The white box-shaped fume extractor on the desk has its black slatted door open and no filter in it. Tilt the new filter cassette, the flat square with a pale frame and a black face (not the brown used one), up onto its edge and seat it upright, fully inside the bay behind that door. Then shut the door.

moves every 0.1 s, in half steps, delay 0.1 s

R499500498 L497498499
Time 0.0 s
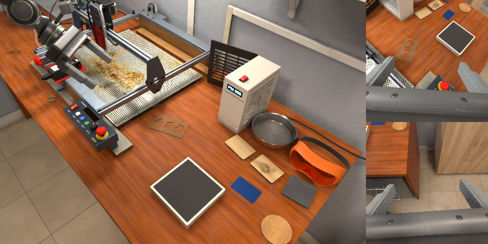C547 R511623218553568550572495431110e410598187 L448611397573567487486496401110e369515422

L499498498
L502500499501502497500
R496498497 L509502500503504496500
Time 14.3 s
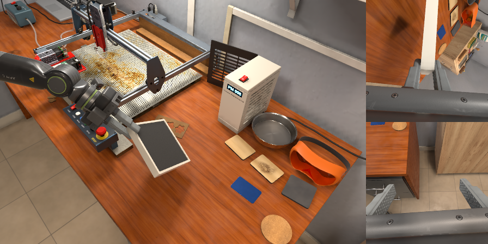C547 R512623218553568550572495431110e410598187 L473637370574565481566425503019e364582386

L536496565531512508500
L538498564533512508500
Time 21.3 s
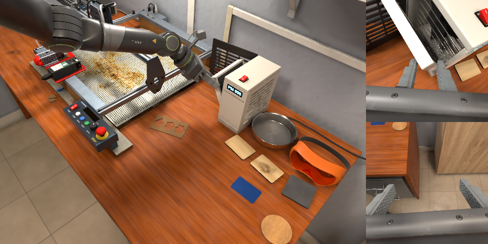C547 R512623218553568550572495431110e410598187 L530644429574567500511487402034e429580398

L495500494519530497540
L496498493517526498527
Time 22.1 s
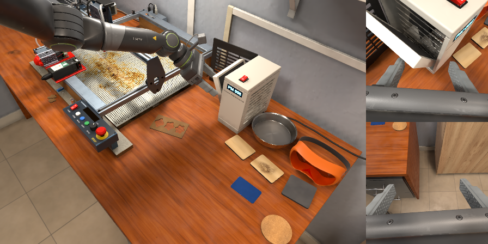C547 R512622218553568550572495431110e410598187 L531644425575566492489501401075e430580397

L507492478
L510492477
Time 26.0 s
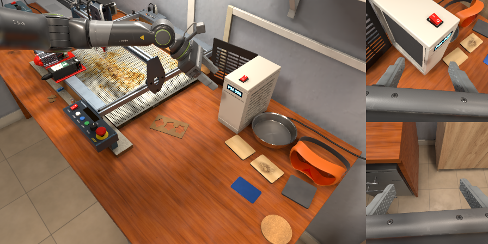C547 R511651218553568550572495431110e410627187 L529632419575566492489501401075e415593414

L497498499
hold
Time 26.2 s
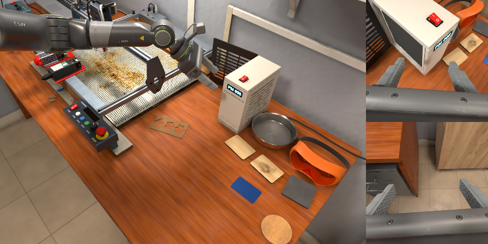C547 R511651218553568550572495431110e410627187 L529632419575566492489501401075e415593414

hold
hold
L501498506505500502503
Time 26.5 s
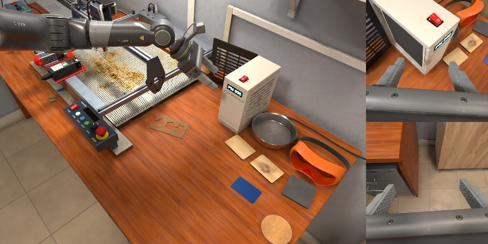C547 R511651218553568550572495431110e410627187 L528632420575566492489501401075e415593414

R499500498 L502496517511502503512
L505494531517504507500
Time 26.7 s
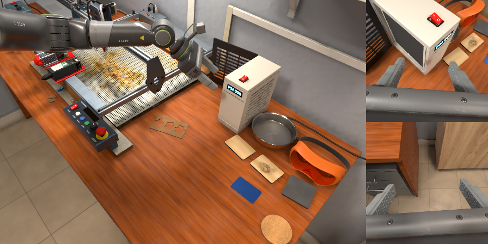C547 R511651218553568550572495431110e410627187 L529632421574567494489503401075e416592414

L508492545523504510522
L511492555529504512500
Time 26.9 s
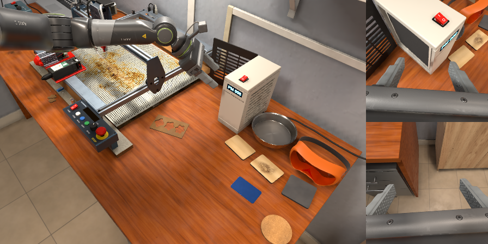C547 R511651218553568550572495431110e410627187 L530632425572569498487510401082e419591414

L510492558532504513518
L511492560533504512500
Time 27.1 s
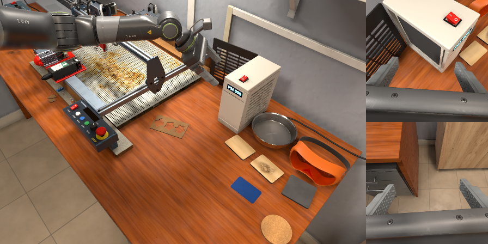C547 R512651218553568550572495431110e410627187 L531631432569573504484521403104e423591414

L512492562533504512503
L513494568532504513500
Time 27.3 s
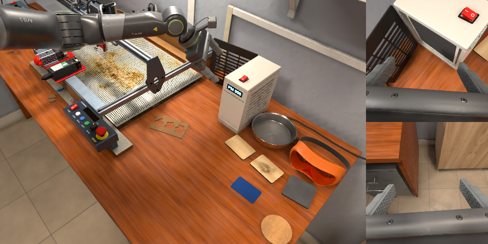C547 R512651218553568550572495431110e410627187 L533631440564575515481535408110e427590413

L516496575531504511500
L516500579531504511500
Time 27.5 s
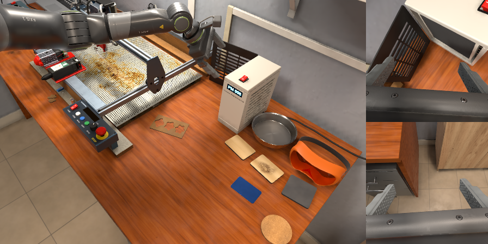C547 R511651218553568550572495431110e410627187 L535630447562576520478542412110e432589412

L516504579531504511500
L515510569528502510500
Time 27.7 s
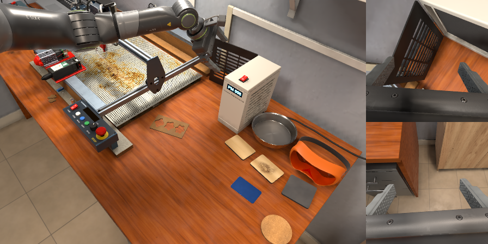C547 R512651218553568550572495431110e410627187 L537631456559576528474550418110e439588410

L512518554522502507500
L505526531513502504500
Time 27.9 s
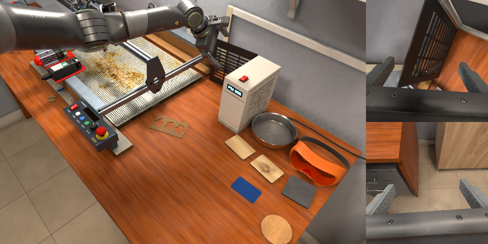C547 R512651218553568550572495431110e410627187 L539633463557575534471557423110e445586407

L499532512
L498526501
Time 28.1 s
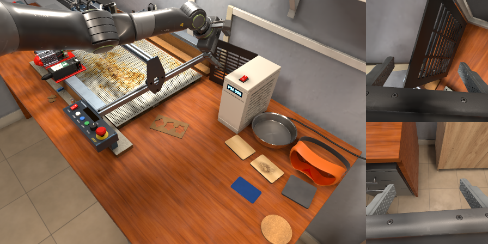C547 R512651218553568550572495431110e410627187 L540636466556575537470559425110e448587405

L497514499
L496506497
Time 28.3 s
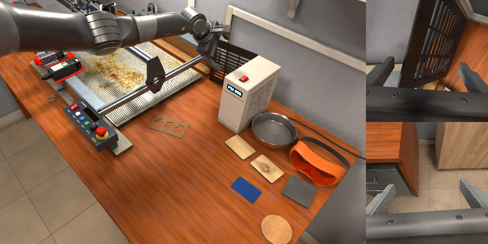C547 R511651218553568550572495431110e410627187 L540639467556574537470560426110e449587405

hold
hold
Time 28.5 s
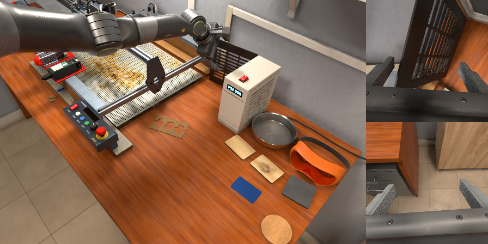C547 R511651218553568550572495431110e410627187 L540640467556574537470560426110e449587405

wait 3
L495496496
hold
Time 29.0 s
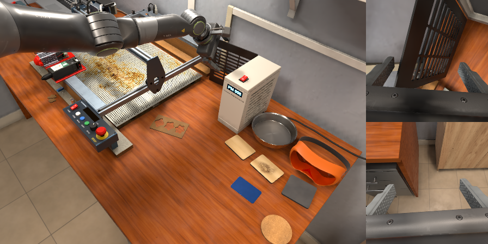C547 R512651218553568550572495431110e410627187 L540640466556574537470560425110e449587405

hold
hold
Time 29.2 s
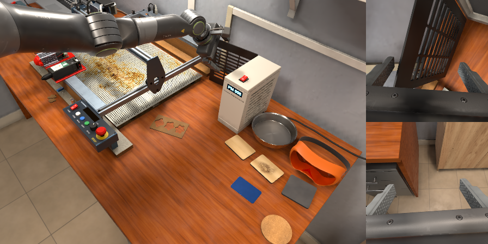C547 R512651218553568550572495431110e410627187 L539640466556574537470560425110e449587405

L495496494
L492498489
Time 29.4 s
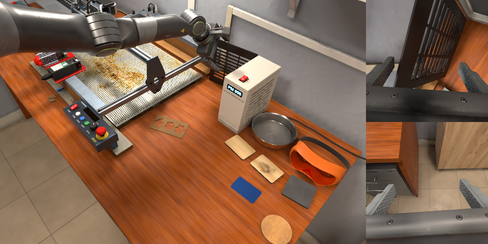C547 R512651218553568550572495431110e410627187 L539640466556574537470560425110e448587405

L484498481500502500500
L475496473499506503500
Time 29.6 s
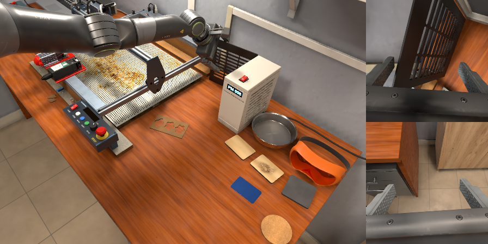C547 R512651218553568550572495431110e410627187 L539640465556574537470560426110e445589406

L467496463497510504500
L465496455497512504500
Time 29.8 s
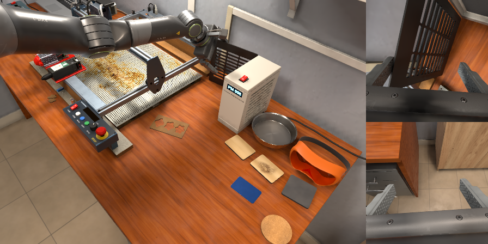C547 R512651218553568550572495431110e410627187 L536640462556575535467559426110e439591408

L462494445497516506500
L462494436496520509500
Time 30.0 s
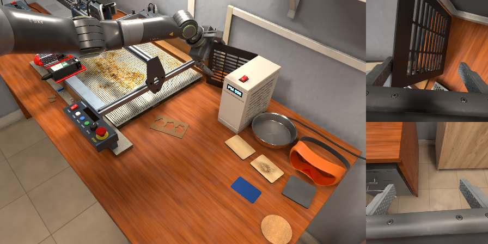C547 R511651218553568550572495431110e410627187 L532640457556576531462557427110e432592410

L468494431496522509500
L476496427496522509500
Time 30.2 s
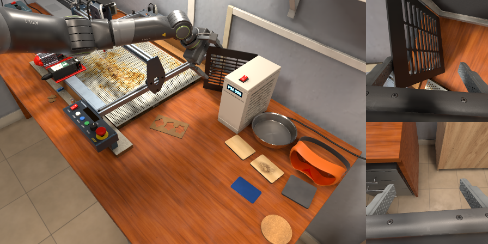C547 R511651218553568550572495431110e410627187 L528639449556579526455555430110e426592412

L484496425496522509500
L493494425496522509500
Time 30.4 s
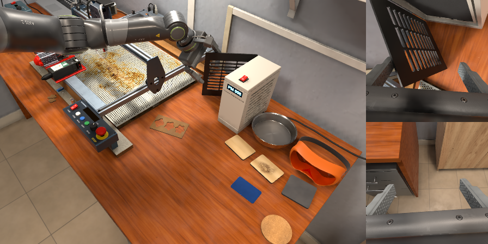C547 R511651218553568550572495431110e410627187 L525639441555581520447552433110e424593412

L501494428496522509500
L506494434497520508500
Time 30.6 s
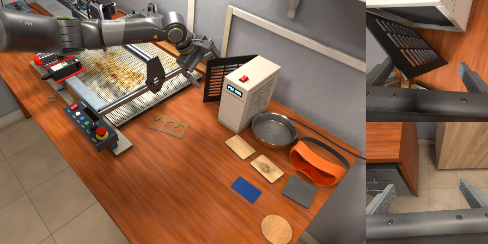C547 R512651218553568550572495431110e410627187 L525639431553584513438549438110e424594412

L511496443499518507500
L513496455498514505500
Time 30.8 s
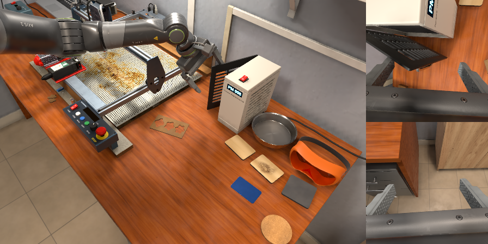C547 R512651218553568550572495431110e410627187 L526638426552585510434547442110e425595410

L513494468499508503500
L510496477
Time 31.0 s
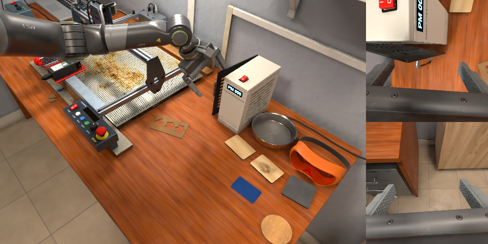C547 R512651218553568550572495431110e410627187 L528638422550586507430545444110e428596409

L506498486
L503498492
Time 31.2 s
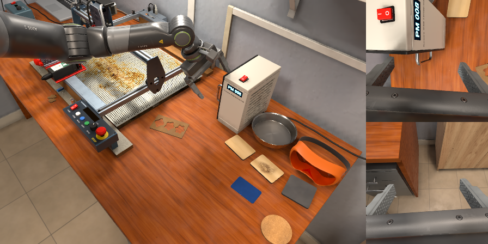C547 R512651218553568550572495431110e410627187 L529638420550586507430545445110e429597408

hold
hold
